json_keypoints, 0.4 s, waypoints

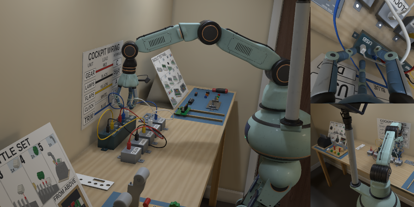R 637 211 114, -1 0 -100, -7 100 0, 32, tips 0 -24 147, 21 12 147, -21 12 147. Base. Camera 82 1816 636, 24 -93 -29, -96 -28 7
{"arm": {"points": [637.7, 210.7, 234.4, 638.7, 185.1, 114.3, 635.1, 237.4, 114.6], "thumb": [0.0, -24.3, 146.9], "index": [20.7, 12.3, 146.6], "middle": [-21.1, 12.1, 147.0]}, "base": [0.0, 0.0, 0.000]}

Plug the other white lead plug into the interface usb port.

{"arm": {"points": [631.4, 202.4, 265.4, 633.2, 164.6, 145.2, 627.9, 241.2, 145.6], "thumb": [0.0, -40.3, 146.9], "index": [37.8, 22.1, 146.1], "middle": [-35.1, 20.1, 147.0]}, "base": [0.0, 0.2, 0.000]}
